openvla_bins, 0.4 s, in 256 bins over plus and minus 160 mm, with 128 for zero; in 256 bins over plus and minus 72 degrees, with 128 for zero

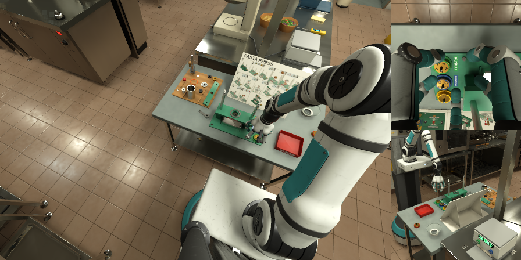R 328 23 850, -1 47 88, -21 -86 46, 62, tips 0 -39 146, 37 -12 147, 23 32 147, -23 32 147, -37 -12 147. Base. Camera 890, 0 -47 -88

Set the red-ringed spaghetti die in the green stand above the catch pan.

199 130 122 128 128 128 100 128 128 128 128 128 128 128 128 128 128 128 128 128 128 128 128 128 128
